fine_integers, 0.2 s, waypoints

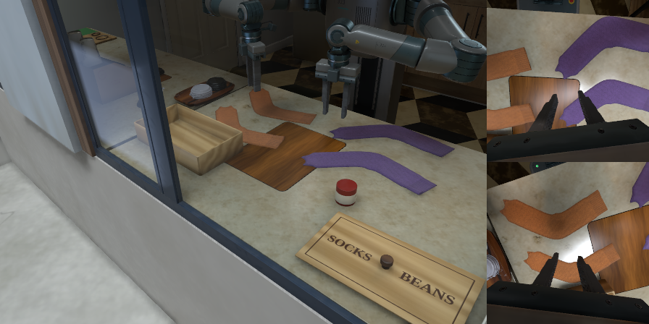R 581 -128 146, 0 0 -100, 43 90 0, 47. L 546 195 121, -1 0 -100, -19 98 0, 51. Base. Camera 1573 797 726, -58 -59 -56, -68 73 -6
58090,-12767,14550,-6996,-30605,-48,4697,54575,19488,12054,2927,-31190,-35,5138,0,0,0

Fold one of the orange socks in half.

58697,-17490,12550,-8717,-30151,-45,3697,58647,13966,11152,3614,-31183,34,4238,0,-1,0
